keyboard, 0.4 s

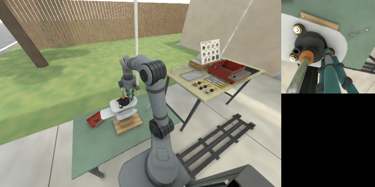R -83 537 539, -1 100 1, 5 -1 100, 21. Base. Camera 864, 0 67 74, 100 0 0

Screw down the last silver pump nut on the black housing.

> a14 w13 x1
